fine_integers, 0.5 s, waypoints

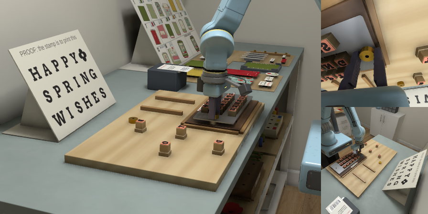R 427 82 884, 0 1 -100, 9 100 1, 25. Camera 135 1246 1287, 34 -89 -31, -93 -36 2
42718,8214,88373,-1479,-31360,-107,2495

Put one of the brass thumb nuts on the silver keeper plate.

43823,7575,88373,-18719,-25109,39,1953
